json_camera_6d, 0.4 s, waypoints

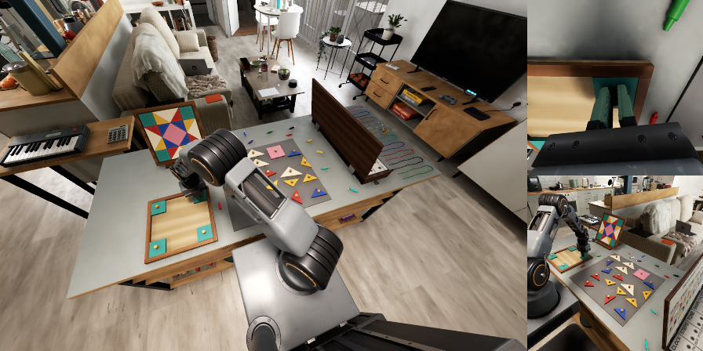R -298 87 806, -1 59 81, 87 -40 29, 12. Base. Camera 736, 0 -59 -81
{"arm": {"position": [-0.298, 0.087, 0.806], "rotation": [-0.494, -0.707, 0.507, 0.870, -0.397, 0.294], "gripper": 0.012}, "base": [0.000, 0.000, 0.000]}

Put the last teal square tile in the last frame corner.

{"arm": {"position": [-0.299, 0.086, 0.807], "rotation": [-0.494, -0.707, 0.506, 0.869, -0.397, 0.294], "gripper": 0.022}, "base": [0.000, 0.000, 0.000]}
